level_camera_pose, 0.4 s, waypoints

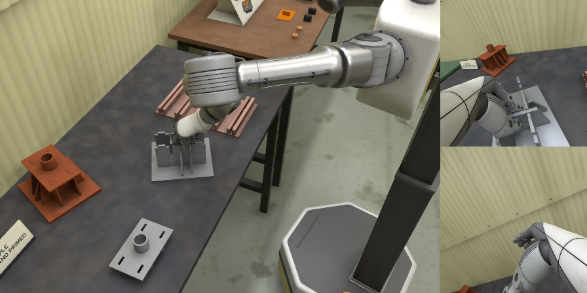R 29 534 1390, -61 46 -64, -75 -10 65, 104, tips 9 -10 133, 25 112 135, 7 113 135, -11 113 131. L -103 948 974, -3 97 25, 96 -4 28, 4, tips 16 -37 134, 29 -54 136, 9 -60 135, -11 -41 64. Camera 1037, 0 71 71, 100 0 0
R507634597439546436425490565104t500500500i500500500m500500500r500500500 L474737493497597525596496528004t500500500i500500500m500500500r500500500

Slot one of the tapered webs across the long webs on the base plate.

R507633597 L475729493497597525596496527028t499508499i499480498m499489501r500499505
